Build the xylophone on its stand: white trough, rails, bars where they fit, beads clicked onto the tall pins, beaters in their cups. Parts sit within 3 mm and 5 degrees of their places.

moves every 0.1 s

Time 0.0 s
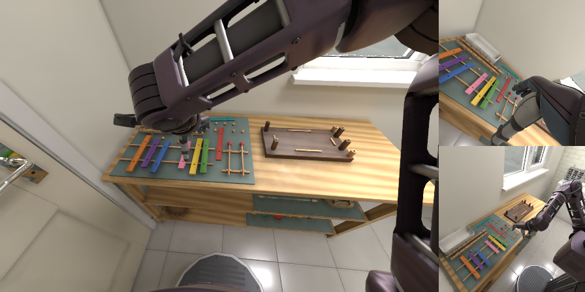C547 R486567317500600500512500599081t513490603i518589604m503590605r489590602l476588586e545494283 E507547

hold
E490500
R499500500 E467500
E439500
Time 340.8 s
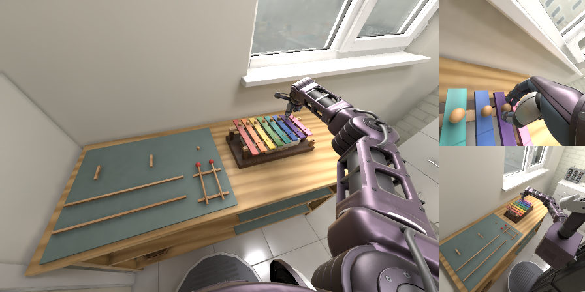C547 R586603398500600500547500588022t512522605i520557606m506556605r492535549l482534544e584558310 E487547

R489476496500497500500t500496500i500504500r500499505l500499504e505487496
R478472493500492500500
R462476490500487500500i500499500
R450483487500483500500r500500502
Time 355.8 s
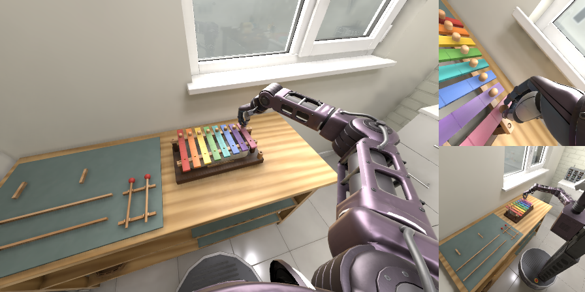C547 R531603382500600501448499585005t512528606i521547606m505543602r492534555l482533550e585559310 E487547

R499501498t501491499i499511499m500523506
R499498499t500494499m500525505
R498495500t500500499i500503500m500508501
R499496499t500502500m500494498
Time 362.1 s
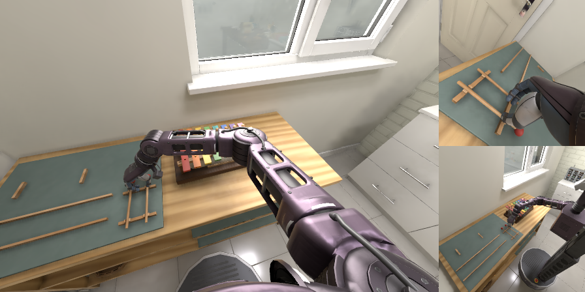C547 R436619313500600500404500471022t513522604i520556605m506557605r492533555l482533550e523572318 E487547

hold
hold
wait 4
R500500499
R501500499
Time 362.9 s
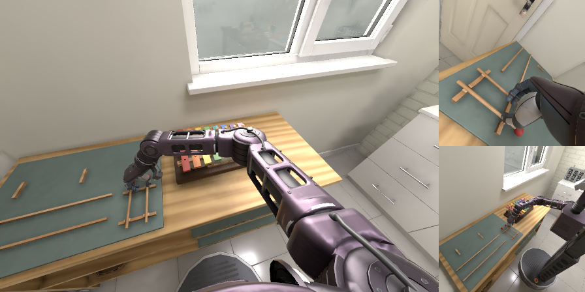C547 R436619313500600500404500471022t513522604i520556605m506557605r492533555l482533550e523572318 E487547

hold
hold
hold
R499507500
R499515500
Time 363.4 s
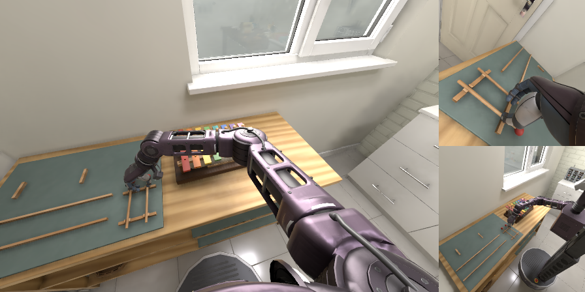C547 R436620313500600500404500471022t513522604i520556605m506557605r492533555l482533550e523572318 E487547

R499521499
R500522499
R500518499
R500513499
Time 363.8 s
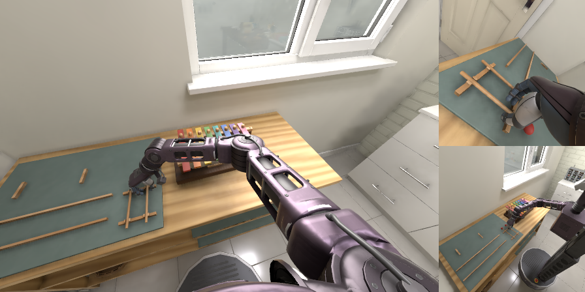C547 R436628313500600500404500471022t513522604i520556605m506557605r492533555l482533550e523577316 E487547

R499506499500500500500
hold
hold
hold
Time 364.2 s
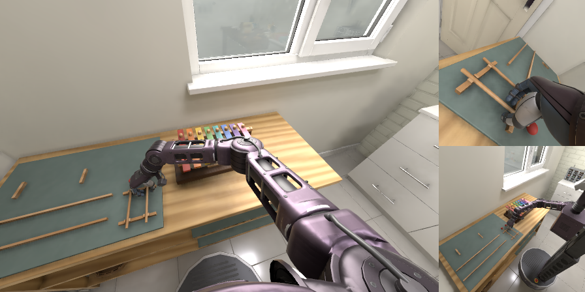C547 R436629313500600500404500471022t513522604i520556605m506557605r492533555l482533550e523578316 E487547

Re500491503
Re497480506
Re495473507
Re494471506
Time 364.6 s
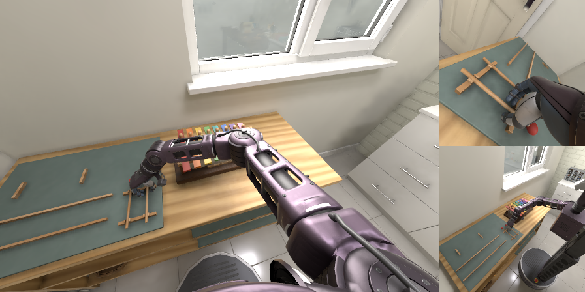C547 R436630313500600500404500471022t513522604i520556605m506557605r492533555l482533550e522572317 E487547

Ri500499500m500499500e492472504
Rt500504500i500495500m500495500e493479502
R500500499
R500501499i500495500m500495500
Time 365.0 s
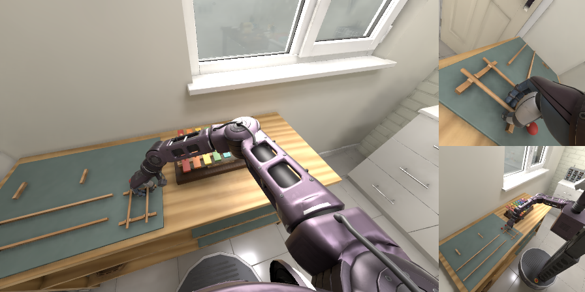C547 R436630313500600500404500471014t513525604i520552605m506553605r492533555l482533550e520564318 E487547

Rt500503500i500495500m500495500
Rt500503500m500495500
Rt500503500
Rt500503501i499499500m500499500
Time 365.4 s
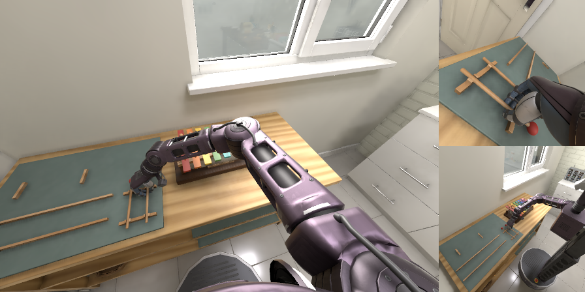C547 R436630313500600500404500471007t513529604i521549606m506549606r492533555l482533550e520565318 E487547

Rt500499500i499498499m499499499
Rt500504499i499496499m499497499r500501499l500500499
Rt500505497i499495498m499495498r500500498l500500498
R500495499t500506498r500500497l501500498
R500487499i499495498m500495498l501500498
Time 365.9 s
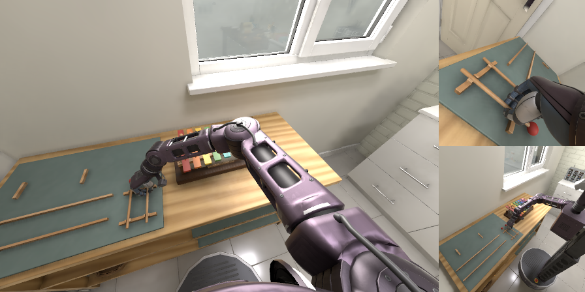C547 R436630313500600500404500471004t513531603i520547605m505548605r492534553l482533548e520564318 E487547

R506479499502500501500i499495499r500500498l501500498
R513474498504500502500t501505499r500500498l500500498e514472507
R527472498509499504500i500497499m500497499r500500498l500500498
R541471497514498505500t501506498
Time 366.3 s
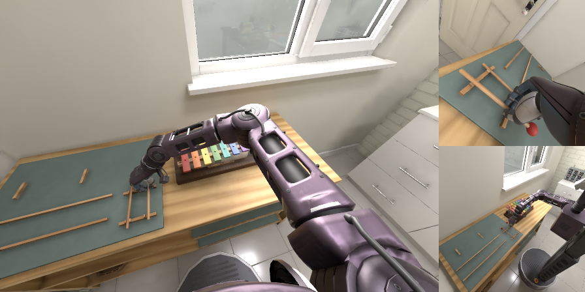C547 R441621313497600506405499470004t513529604i520546605m505546605r492533551l482533546e526555321 E487547

R553473497517497507500
R558475497518497508500t501507498i499497499r499501499l500501499
R558478499518497509500
R556480502519497508500
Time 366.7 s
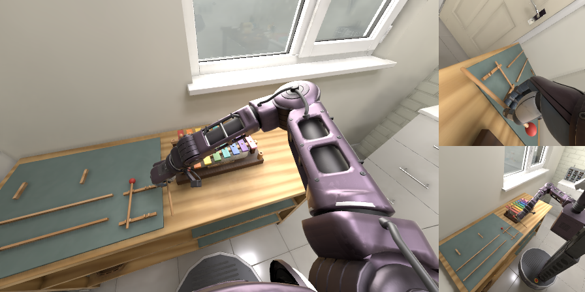C547 R462611314486595529406496466004t513530604i520547605m505547605r492534549l482534545e549544322 E487547

R556482505520497508500
R556483507520497508500r500501499
R555484510519497508500
R555485512519498508500
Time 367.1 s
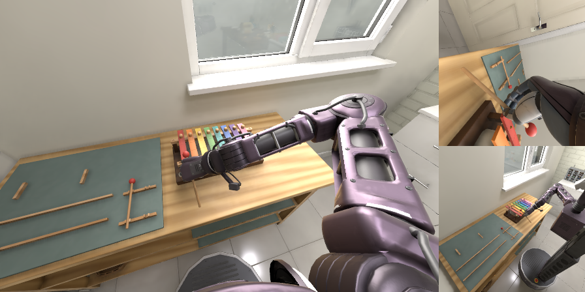C547 R483603317473581552408494461004t513530604i520547605m505547605r492535549l482534544e578547314 E487547

R555486515520498508500
R554487516520498508500
R553488519520497508500
R553488521519497508500
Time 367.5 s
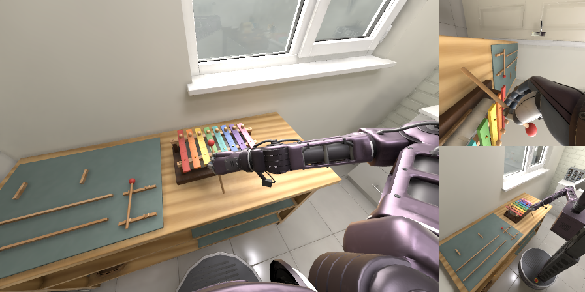C547 R504597324463561570410495456004t513530604i520547605m505547605r492535548l482534544e602550293 E487547

R545490520517498507500
R532492517513499506500
R523495514510499504500e511502479
R520496513508499503500e510508481
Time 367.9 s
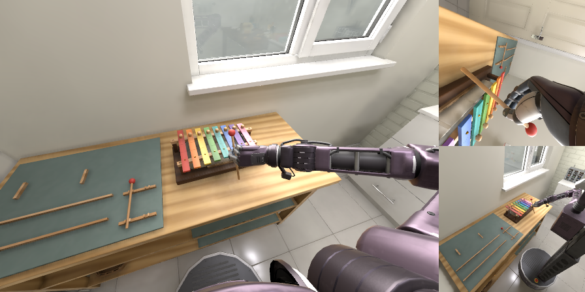C547 R518593332456543579412495453004t513530604i520547605m505547605r492535548l482534544e611549279 E487547

R521497512507499503500e509514480
R530496517510499504500
R541495525515498506500
R547494531518497507500
